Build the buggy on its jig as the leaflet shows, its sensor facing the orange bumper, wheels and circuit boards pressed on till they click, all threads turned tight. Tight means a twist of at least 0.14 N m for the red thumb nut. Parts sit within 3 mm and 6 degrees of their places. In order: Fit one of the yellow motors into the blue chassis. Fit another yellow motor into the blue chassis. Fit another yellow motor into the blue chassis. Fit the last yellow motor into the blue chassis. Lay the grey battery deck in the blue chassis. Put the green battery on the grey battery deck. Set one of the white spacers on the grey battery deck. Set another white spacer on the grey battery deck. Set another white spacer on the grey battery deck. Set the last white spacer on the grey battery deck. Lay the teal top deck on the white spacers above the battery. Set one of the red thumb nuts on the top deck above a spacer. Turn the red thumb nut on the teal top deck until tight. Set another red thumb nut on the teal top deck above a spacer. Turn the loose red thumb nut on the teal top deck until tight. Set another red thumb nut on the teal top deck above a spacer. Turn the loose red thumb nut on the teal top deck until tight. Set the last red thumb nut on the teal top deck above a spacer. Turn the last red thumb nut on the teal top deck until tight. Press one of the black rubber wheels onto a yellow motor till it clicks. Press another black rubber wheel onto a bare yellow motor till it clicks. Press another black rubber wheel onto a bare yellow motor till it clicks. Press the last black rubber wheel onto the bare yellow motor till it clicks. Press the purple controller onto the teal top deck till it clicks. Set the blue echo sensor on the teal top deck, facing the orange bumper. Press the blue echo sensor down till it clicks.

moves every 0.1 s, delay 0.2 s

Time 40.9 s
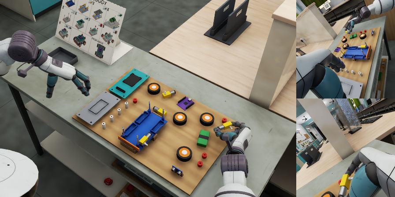C547 R575776463464543583592501540039t521516653i521595654m509556578e547765295 L418737475500600500401500487119t521514652i530370654m506370654e288729469

R499508500
hold
hold
R500502500500501500500
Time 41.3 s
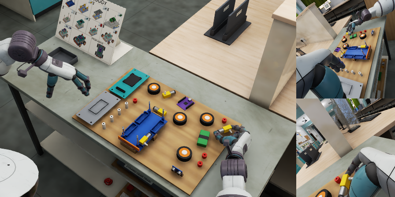C547 R575781463464541584592501539039t521516653i521595654m509556578e546769295 L418737475500600500401500487119t521514652i530370654m506370654e288729469

R500505500
R500506500499501499500
R500505500
hold
hold
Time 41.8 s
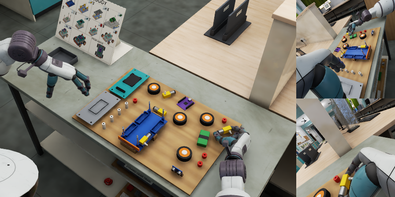C547 R576782463465542584592501538039t521516653i521595654m509556578e545770295 L418737475500600500401500487119t521514652i530370654m506370654e288729469

R500500501
hold
R500500500
hold
Rt501508500i501493500
